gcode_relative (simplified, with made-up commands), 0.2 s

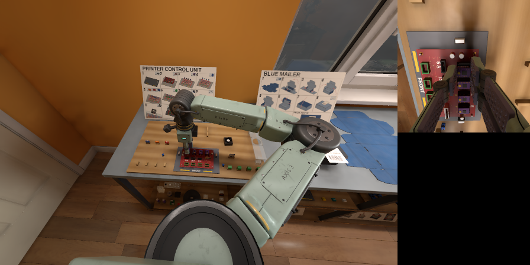R 587 82 64, 0 0 -100, 100 0 0, 20. Base. Head 4 48. Camera 234 5 568, 67 5 -74, 7 -100 0

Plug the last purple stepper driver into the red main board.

G91 G1 X0.1 Y0.0 Z-4.3 A0.0 B0.0 C0.6 S0.0
